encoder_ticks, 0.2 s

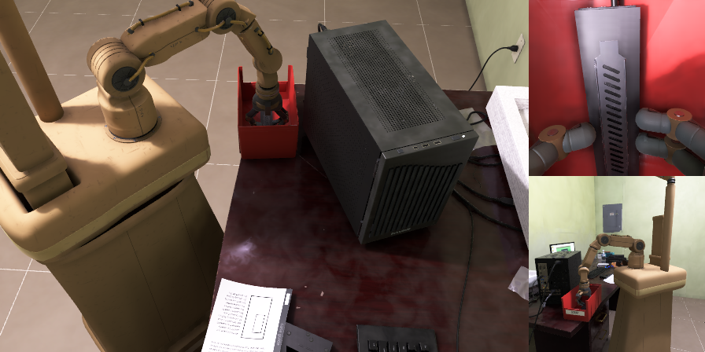R joints 7 73 80 -8 31 25, 407 -40 17, 0 0 -100, 77 -64 0, 27, tips 0 -21 108, 10 20 109, -10 20 109. Torso joints 499. Camera -209 -744 958, 41 48 -78, 75 -66 -1
2124,2876,2963,1960,2401,2331,27,0,-21,108,10,20,109,-10,20,109,499

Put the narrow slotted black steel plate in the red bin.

2125,2832,2998,1957,2411,2327,27,0,-22,108,10,20,109,-10,20,109,499
